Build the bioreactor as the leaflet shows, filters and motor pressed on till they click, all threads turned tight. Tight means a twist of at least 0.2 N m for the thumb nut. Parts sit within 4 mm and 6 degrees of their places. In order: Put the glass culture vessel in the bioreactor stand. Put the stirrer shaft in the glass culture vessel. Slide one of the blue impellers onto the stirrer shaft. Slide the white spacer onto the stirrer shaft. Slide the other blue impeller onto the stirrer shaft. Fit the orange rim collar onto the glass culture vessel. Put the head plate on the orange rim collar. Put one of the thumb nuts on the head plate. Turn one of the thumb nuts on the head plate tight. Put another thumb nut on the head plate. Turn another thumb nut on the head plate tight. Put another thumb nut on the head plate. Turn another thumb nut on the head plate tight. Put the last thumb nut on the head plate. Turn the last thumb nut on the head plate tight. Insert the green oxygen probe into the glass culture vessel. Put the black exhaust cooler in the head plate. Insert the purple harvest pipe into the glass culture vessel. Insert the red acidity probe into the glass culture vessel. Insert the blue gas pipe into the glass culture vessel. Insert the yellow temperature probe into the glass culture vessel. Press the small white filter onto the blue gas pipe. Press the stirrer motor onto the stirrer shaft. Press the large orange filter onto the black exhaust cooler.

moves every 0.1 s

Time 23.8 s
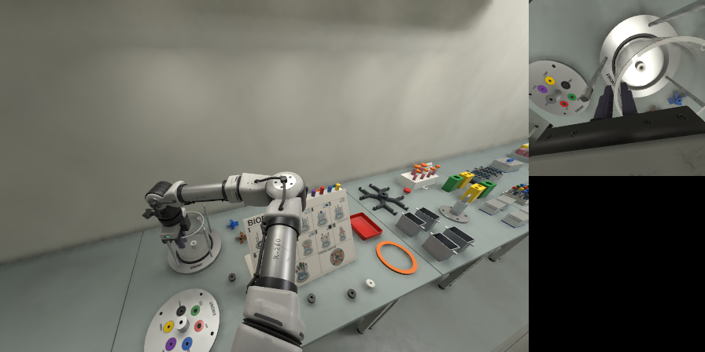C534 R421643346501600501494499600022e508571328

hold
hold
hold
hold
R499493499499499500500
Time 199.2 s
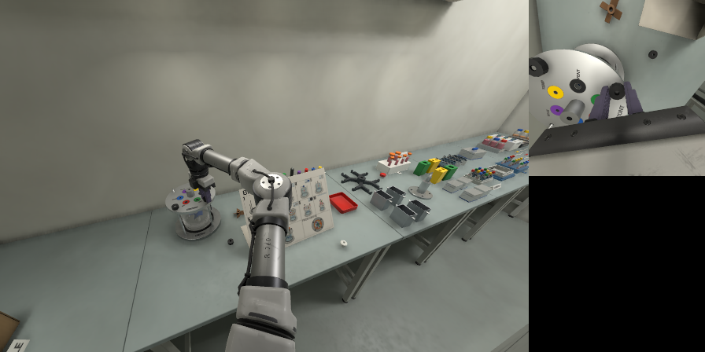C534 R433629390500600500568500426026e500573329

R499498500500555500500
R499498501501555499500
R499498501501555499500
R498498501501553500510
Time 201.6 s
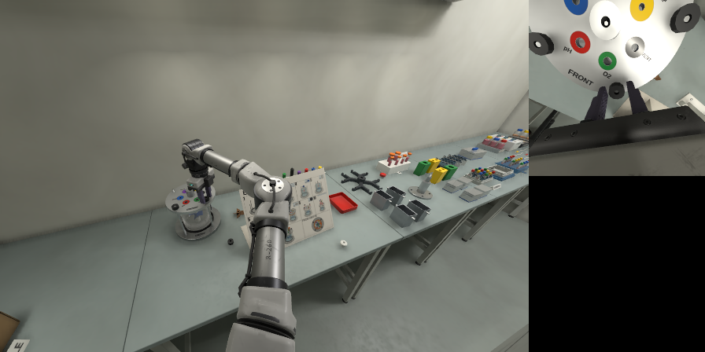C534 R433628390499600500525500597035e500576330

R500500500500444500500
R500500500499443500500
R500500500499443500500
R500500500500444500500
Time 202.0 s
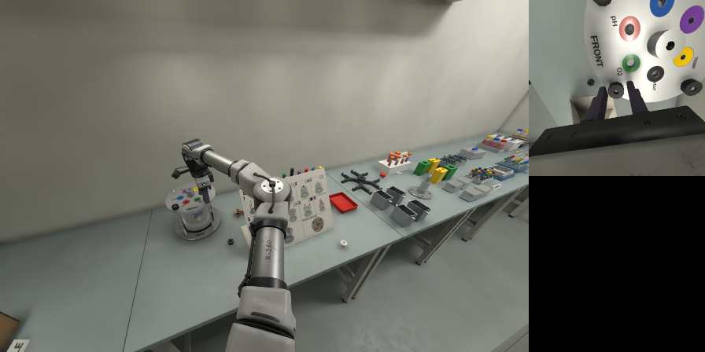C534 R433628390500600500445500583035e499576330

R500500500500444500500
R500500500499444500500
R500500500499444500500
R500500500500444501500
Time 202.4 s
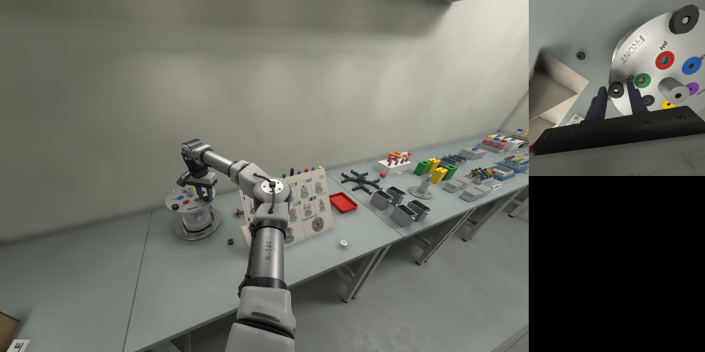C534 R433628390500600500401500515035e499577330

R501500500500443501500
R501500500500446500486
R500500500500459500500
R499500500500474500500
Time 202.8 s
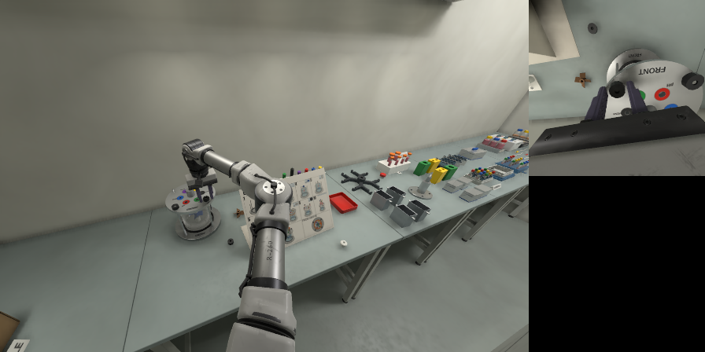C534 R433628390499600500414500449029e500577330

R500500500500488500500
hold
hold
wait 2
R500500500500508500500
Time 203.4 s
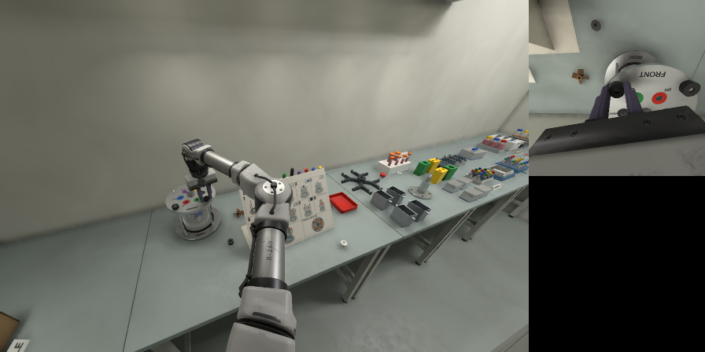C534 R433628390499600500417500444025e500577330

R500500500500518499500
R500500500500534499500
R500500500500548500500
R500500500500555500500
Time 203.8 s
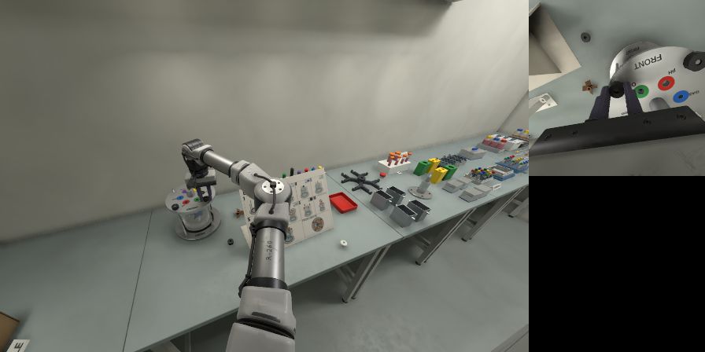C534 R433628390500600500401500488025e500577330

R500500500500556500500e500501500
R500500500500556500500
R500500500500556499500
R500500500501556499500
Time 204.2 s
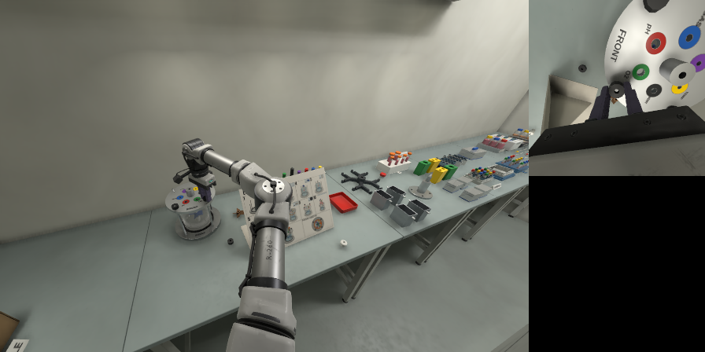C534 R433628390499600500424500565025e500576330

R499500500501556499500
R499500500500557500500
R499500501501557500500
R499500501501556500500
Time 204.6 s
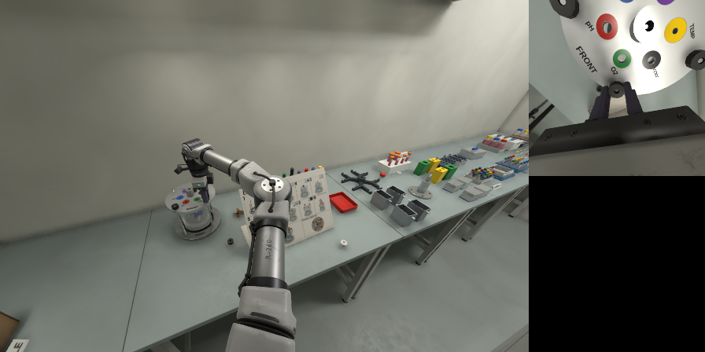C534 R433628390500600500498500600025e499575330

R499500501501556500500
R499500501501556500500
R499500501501557500500e501501500
R499500501501557500500
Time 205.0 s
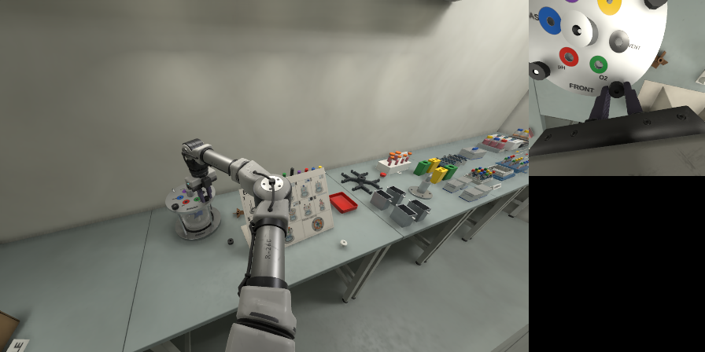C534 R433628390500600499572501569025e500575330

R499500502501556500500
R500500502501556500500
R500500502501557499500
R500501502501557499500
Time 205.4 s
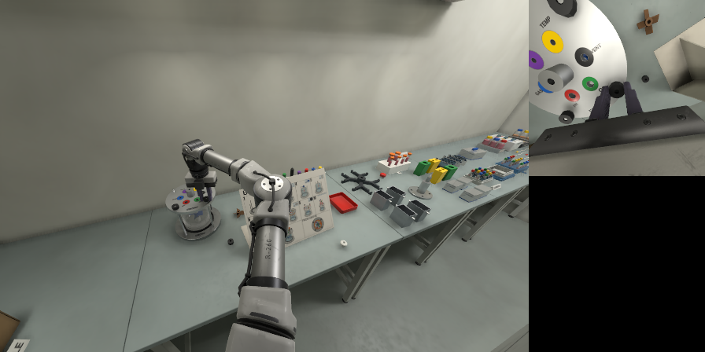C534 R433628390500600499600500492025e500574330

R500501501501556499500
R500501501501556500500
R500501501501556500500
R500501501501557499500
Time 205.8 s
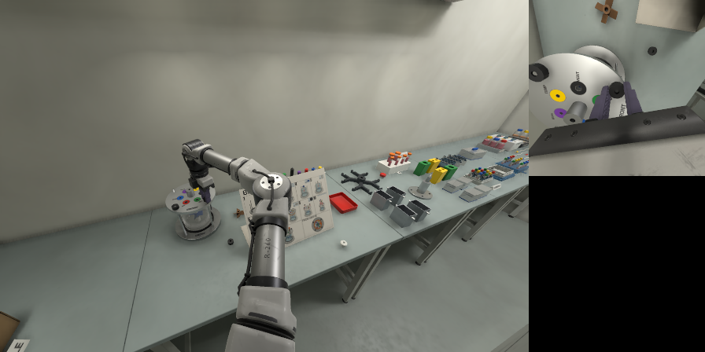C534 R433628390500600500561500421025e499573329

R500501501501557499500
R500501501501556500500
R500501501501553500511
R500501501501541500500
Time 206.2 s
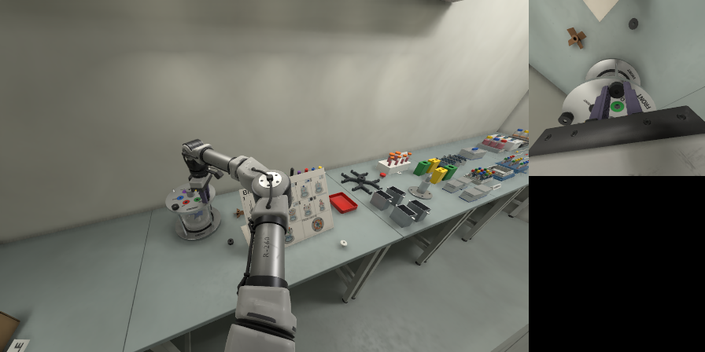C534 R433628390500600500484499401025e499571329

R500501501501525500500
R500501501500505500500
R500500500500487500500
R500499500500467500500
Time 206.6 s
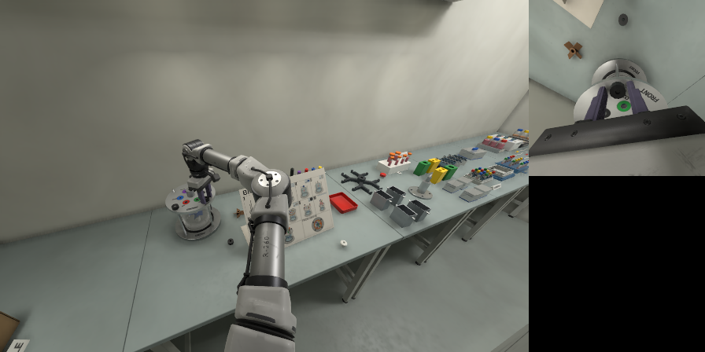C534 R433629390500600500472500404036e499570329

R500499500500451500500
R500500500500445500500
R500500500500444500500
R500500500500443500500
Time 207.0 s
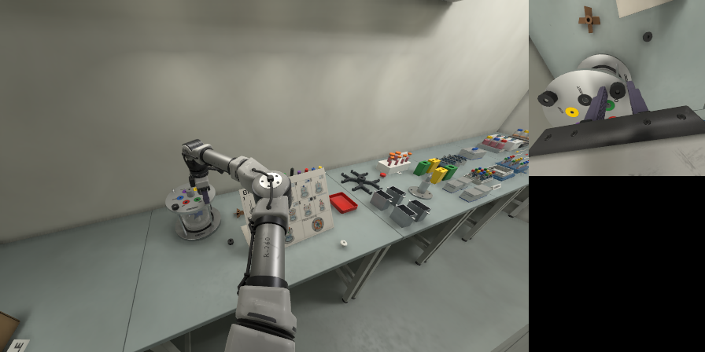C534 R433628390500600500546500411036e499572329

R500500500500443500500
R500500500499444500500
R500500500499444500500
R500500500500444500500
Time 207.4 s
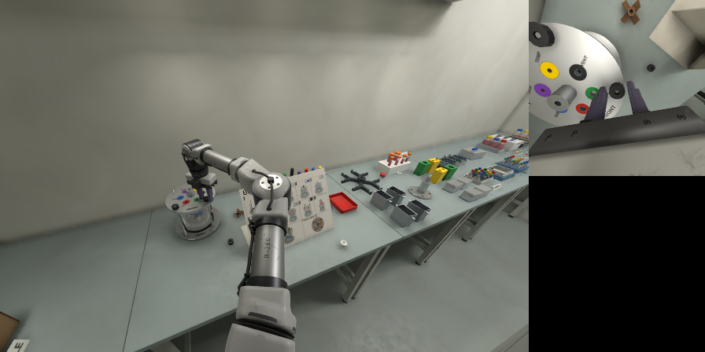C534 R433628390500600500597500475036e499573329

R500500500500444501500
R500500500500444501500
R500500500500443500500
R500500500500443500500e499506502
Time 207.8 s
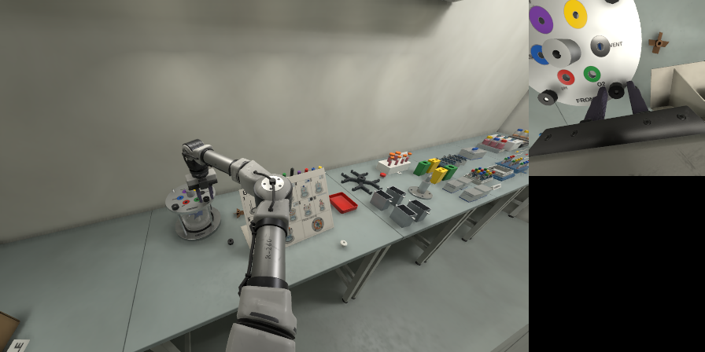C534 R433628390500600500583500555036e500574330

R500500500499444500500
R500501500499444500500
R500500500500444500500
R500500500500444500500
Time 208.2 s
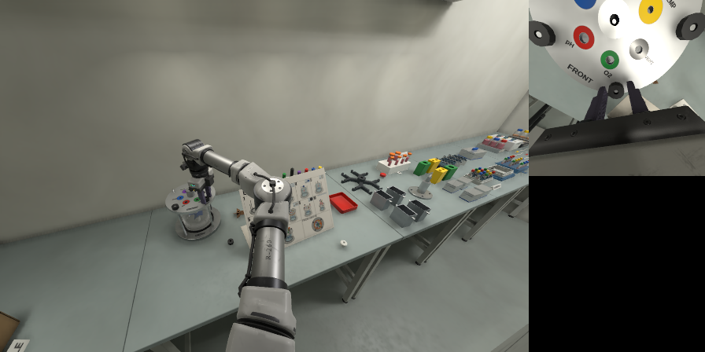C534 R433629390500600500515500599036e500576330

R500500500500444500500
R500500500499443500500
R500500500499443500500
R500500500499444501500
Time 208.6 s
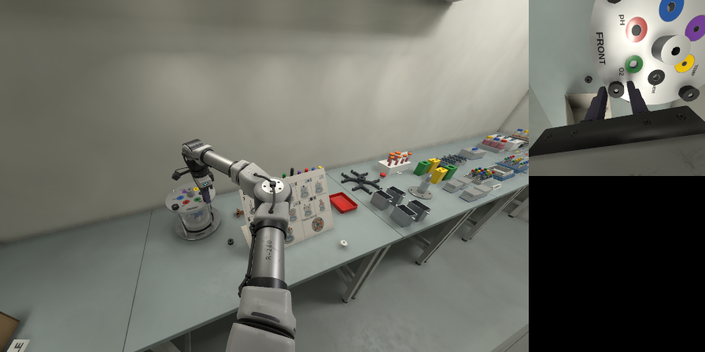C534 R433628390500600500436500577036e500577330

R500500500500444501500
R500500500500444500500
R500500500500444500500
R500500500499444500500
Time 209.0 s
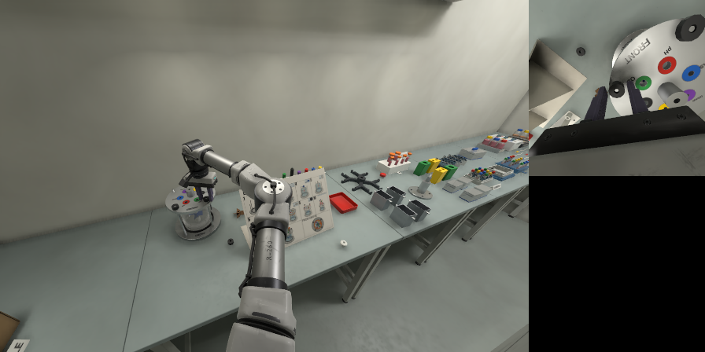C534 R433628390500600500400500505036e500577330

R500500500499446500485
R500500500500459500500
R500500500500474500500
R500500500500488500500
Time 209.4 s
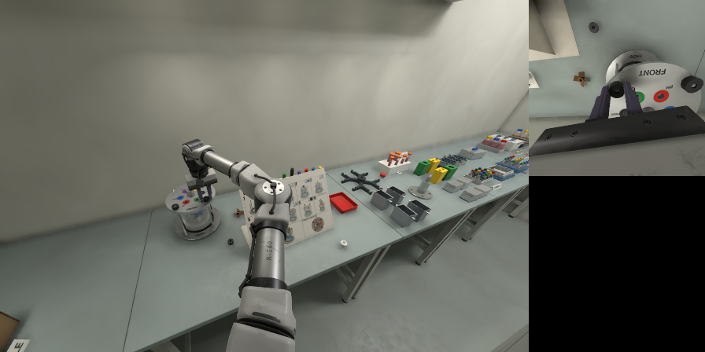C534 R433628390500600500416500446025e500578330

R501500500500496500500
hold
hold
hold
hold
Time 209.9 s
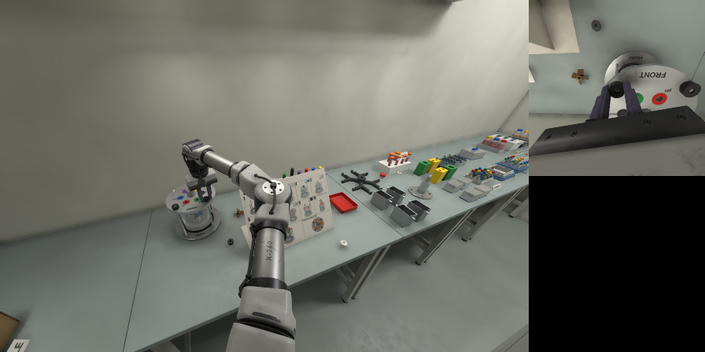C534 R433628390500600500418500443024e500578330

R501500500500509500500
R501500500500519500500
R501500500500535500500
R501500500500549500500
